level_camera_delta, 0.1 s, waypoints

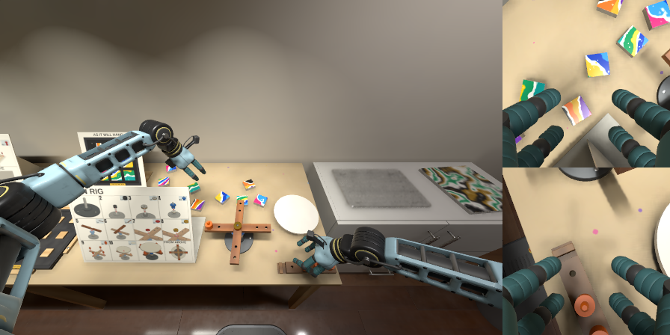R 172 598 210, -48 85 21, 40 0 92, 41, tips 19 -29 131, 19 29 131, -19 29 131, -19 -28 131. L -221 465 475, 24 94 24, 70 0 -71, 42, tips 19 29 131, 19 -29 131, -19 -28 131, -19 28 131. Base. Head 0 43. Camera 698, 0 68 73, 100 0 0

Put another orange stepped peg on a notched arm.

R514512496500502499499t500500500i500500500m500501500r500500500 L499500500500502500500t500500500i500500500m500500500r500500500 B500500500 E497500
